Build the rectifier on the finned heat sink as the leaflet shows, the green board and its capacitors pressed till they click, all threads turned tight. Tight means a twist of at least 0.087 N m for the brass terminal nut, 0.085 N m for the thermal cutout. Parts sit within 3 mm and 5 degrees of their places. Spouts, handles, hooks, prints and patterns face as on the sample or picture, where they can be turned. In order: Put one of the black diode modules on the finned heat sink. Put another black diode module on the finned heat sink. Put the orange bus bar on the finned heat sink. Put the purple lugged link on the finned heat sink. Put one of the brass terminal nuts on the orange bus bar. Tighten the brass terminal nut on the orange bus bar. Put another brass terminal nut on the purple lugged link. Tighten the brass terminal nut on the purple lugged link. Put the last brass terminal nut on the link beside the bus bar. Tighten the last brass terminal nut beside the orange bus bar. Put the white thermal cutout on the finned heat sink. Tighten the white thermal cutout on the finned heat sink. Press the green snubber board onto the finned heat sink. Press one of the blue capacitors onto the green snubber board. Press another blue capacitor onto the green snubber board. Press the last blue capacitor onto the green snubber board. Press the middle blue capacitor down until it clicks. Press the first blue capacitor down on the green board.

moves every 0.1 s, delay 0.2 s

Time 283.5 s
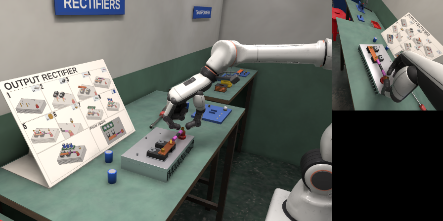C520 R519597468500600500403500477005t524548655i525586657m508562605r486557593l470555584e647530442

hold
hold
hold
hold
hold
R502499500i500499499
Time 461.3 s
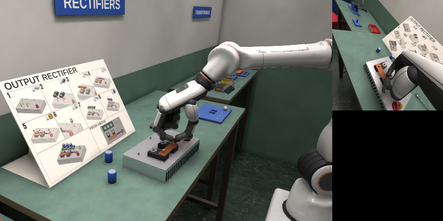C520 R511597443500600500400500492000t525554655i526579657m509563595r486559584l470557576e647530447

R501500500500506500500i501493496m500501496r500501497l500501498
R501499501500509500500i501494497r500501497l500501498
R501500501500512500500t501505497i501495497
R501500501500516500500t501504498i501494497m500500499l501500499
R501500500500519500500t501505498
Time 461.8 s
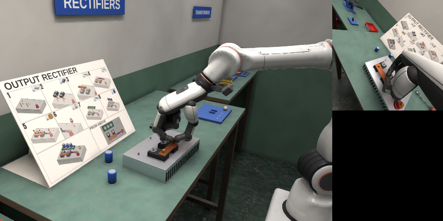C520 R511597443500600500400500500000t524556654i526577656m509564590r486560581l469559573e648530447

R501499500501521500500i501493497
R501499500501522500500t501506497
R501500501500525500500
R501500500500528500500i501492496
R501500500500532500500
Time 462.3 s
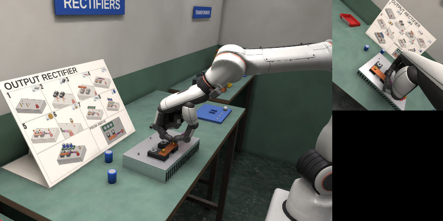C520 R511597443500600500407500536000t524556654i526577657m509564589r486561580l469559572e647530449

R500500500500535499500
R500500500500535499500
R500500500501531499500
R500500500500523499500
R500500500500516499500
